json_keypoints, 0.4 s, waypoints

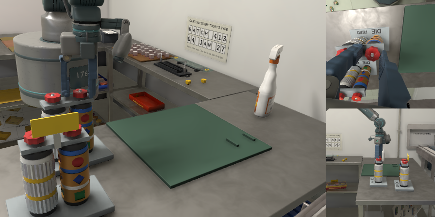R 544 -338 191, 0 -1 -100, 67 74 -1, 45. Camera 1083 -844 477, -48 78 -41, 83 55 7
{"arm": {"points": [543.9, -337.8, 311.1, 522.0, -362.4, 191.2, 565.4, -314.5, 190.9]}}

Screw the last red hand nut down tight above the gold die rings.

{"arm": {"points": [530.3, -336.5, 311.0, 529.6, -368.3, 190.8, 530.2, -303.7, 191.1]}}
